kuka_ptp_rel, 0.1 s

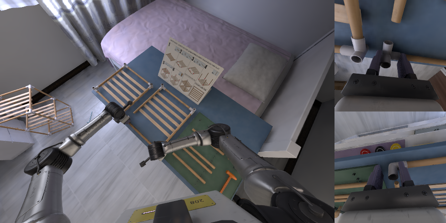R joints 36 13 -94 108 36 -93 -33, 241 41 33, 0 0 -100, 77 63 0, 40. L joints 43 39 -71 87 56 -77 -6, 493 238 33, -1 -1 -100, -78 -62 2, 40. Torso joints 441. Base. Camera 215 -10 784, 36 -6 -93, -17 -98 0

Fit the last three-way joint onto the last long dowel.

R: PTP_REL {A1 -0.19, A2 0.71, A3 -0.50, A4 1.01, A5 -2.40, A6 1.46, A7 0.50}
R: GRIP(59.8)
L: PTP_REL {A1 -0.07, A2 -0.14, A3 0.69, A4 -1.12, A5 2.72, A6 -0.17, A7 -1.84}
L: GRIP(60.0)
